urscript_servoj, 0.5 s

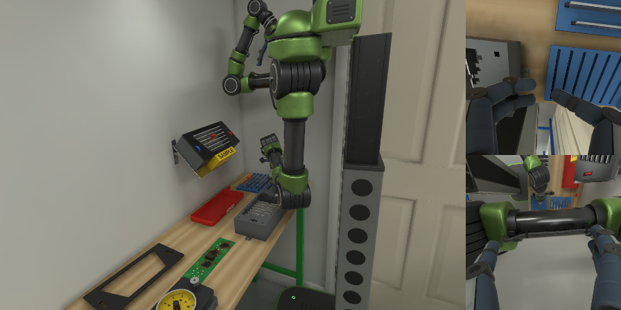R joints 2 80 130 1 111 -1, 253 -230 1513, 0 0 -100, 100 0 0, 126, tips 0 -75 146, 12 74 147, -12 74 147. L joints -62 -3 114 22 -78 148, 237 -162 940, -1 0 -100, -11 -99 0, 19, tips 0 19 129, 12 -17 130, -12 -17 130. Torso joints 708. Base. Camera -54 969 1471, 40 -86 -31, -92 -40 -7
servoj([0.0320, 1.3904, 2.2650, 0.0224, 1.9299, -0.0163]) # right
rq_move(0) # right
set_thumb([0.000, -0.075, 0.146]) # right
set_index([0.012, 0.074, 0.147]) # right
set_middle([-0.012, 0.074, 0.147]) # right
servoj([-1.0869, -0.0445, 1.9889, 0.3809, -1.3571, 2.5816]) # left
rq_move(216) # left
set_thumb([0.000, 0.019, 0.129]) # left
set_index([0.012, -0.017, 0.130]) # left
set_middle([-0.012, -0.017, 0.130]) # left
set_torso([0.708])
set_base([0.000, 0.000, 0.0000])

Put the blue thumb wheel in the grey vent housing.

servoj([0.0326, 1.3905, 2.2652, 0.0224, 1.9296, -0.0171]) # right
servoj([-1.1741, 0.1324, 1.7454, 0.3399, -1.2614, 2.6358]) # left
rq_move(230) # left
set_thumb([0.000, 0.016, 0.128]) # left
set_index([0.012, -0.014, 0.130]) # left
set_middle([-0.012, -0.014, 0.130]) # left
set_base([0.000, 0.000, 0.0001])
